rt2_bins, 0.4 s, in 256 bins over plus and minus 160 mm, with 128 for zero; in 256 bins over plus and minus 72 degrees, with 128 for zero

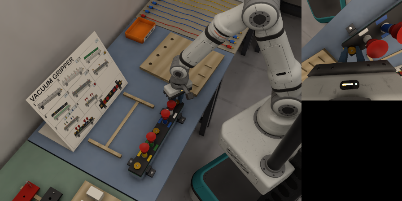R 365 267 78, 0 0 -100, 3 100 0, 24. Base. Camera -238 788 1177, 49 -32 -81, -54 -84 0

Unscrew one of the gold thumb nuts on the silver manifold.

0 129 128 128 128 128 180 255 128 128 128
